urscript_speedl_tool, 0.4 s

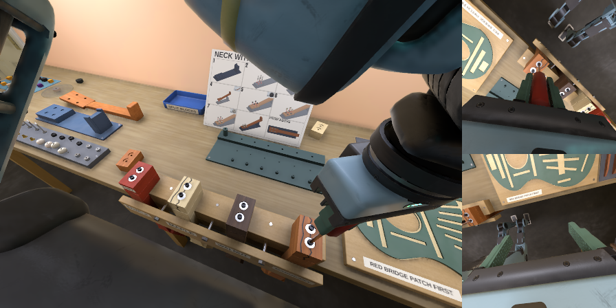R 403 144 -38, 0 100 0, 94 0 -34, 110. L 145 235 84, -1 100 0, -99 -1 -17, 26. Base. Head 20 48. Camera 446, 0 74 67, 100 0 0

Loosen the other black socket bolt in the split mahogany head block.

speedl(in_tool([0.000, 0.000, 0.000, 0.00, 0.00, 0.00]), a=5) # right
rq_move(0) # right
speedl(in_tool([0.001, 0.002, -0.013, 0.00, -0.01, -0.92]), a=5) # left
rq_move(255) # left
set_base([0.000, 0.000, 0.000])
set_head([0.00, 0.00])
